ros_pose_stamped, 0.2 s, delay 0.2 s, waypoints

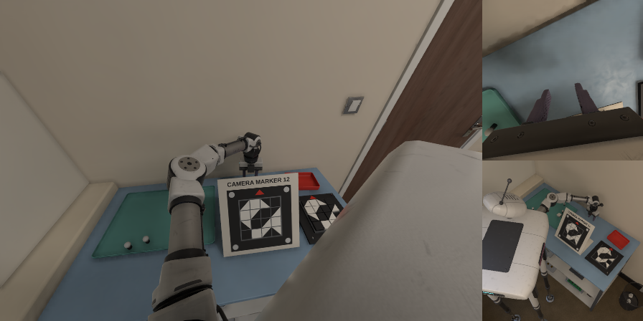R 673 -490 86, 0 0 -100, -65 -76 0, 47. Base. Head -40 37. Camera 236 -57 663, 61 -52 -60, -65 -76 0
pose: {position: {x: 0.6729, y: -0.4902, z: 0.0858}, orientation: {x: 0.938, y: -0.348, z: 0.000, w: 0.002}}
gripper: {position: 0.0469}
base: {forward: 0.0000, left: 0.0000, turn_left: 0.000}
head: {pan: -0.706, tilt: 0.645}

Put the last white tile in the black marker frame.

pose: {position: {x: 0.7152, y: -0.3764, z: 0.0764}, orientation: {x: 0.942, y: -0.336, z: 0.002, w: 0.001}}
base: {forward: 0.0004, left: 0.0003, turn_left: 0.000}
head: {pan: -0.696, tilt: 0.646}
